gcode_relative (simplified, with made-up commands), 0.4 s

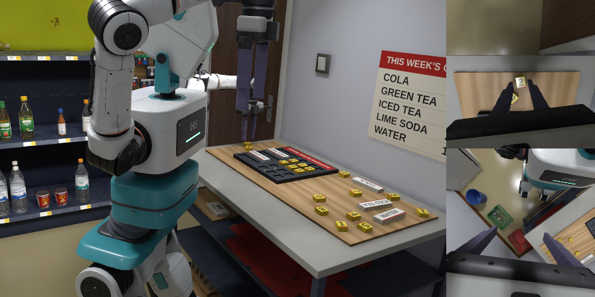R 340 -153 424, 0 0 -100, 0 100 0, 128. L 114 783 54, 0 1 -100, 56 83 1, 40. Base. Camera 536 -972 584, -28 91 -31, 95 31 5

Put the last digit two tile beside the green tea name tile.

T2 G91 G1 X1.4 Y0.0 Z-14.8
